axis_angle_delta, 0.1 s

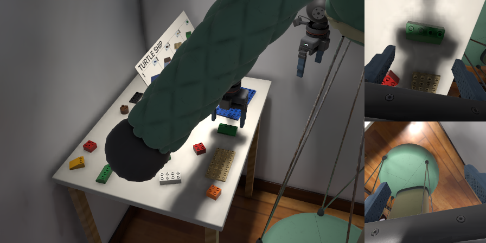R 320 -224 852, 0 0 -100, -1 -100 0, 110. L 408 108 771, 1 0 -100, -94 -35 -1, 85. Base. Camera -155 839 1548, 56 -52 -65, -71 -70 -5

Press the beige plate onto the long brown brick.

right position: 0.0 0.0 0.0
left position: -2.7 4.8 0.1; rotation: 0.36 0.25 0.90 1.1
base: 0.0 0.0 0.0
